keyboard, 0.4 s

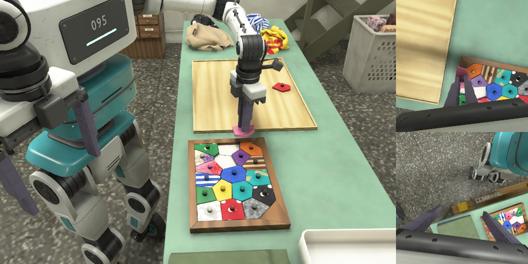R -229 376 347, 0 100 0, 46 0 89, 128. L 132 599 752, 1 100 0, 37 0 -93, 13. Base. Camera 687, -1 64 77, 100 2 0

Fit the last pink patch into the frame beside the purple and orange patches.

L> a41 f31 s27 e1 x13
